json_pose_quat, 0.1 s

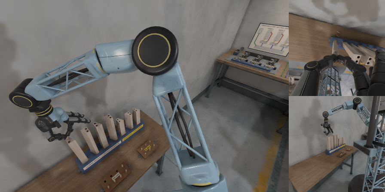R 454 533 343, 6 -5 -100, 71 -70 8, 0, tips 0 -11 175, 30 117 164, 0 8 176, -30 116 164. Base. Camera 23 190 909, 77 -10 -64, -13 -99 0
{"arm": {"position": [0.454, 0.533, 0.343], "rotation": [0.035, 0.923, 0.384, 0.018], "gripper": 0.000, "thumb": [0.000, -0.011, 0.175], "index": [0.030, 0.117, 0.164], "middle": [0.000, 0.008, 0.176], "ring": [-0.030, 0.116, 0.164]}, "base": [0.000, 0.000, 0.000]}

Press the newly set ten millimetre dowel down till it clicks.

{"arm": {"position": [0.454, 0.533, 0.326], "rotation": [0.034, 0.922, 0.384, 0.012], "thumb": [0.000, -0.006, 0.174], "middle": [0.000, -0.001, 0.175]}}
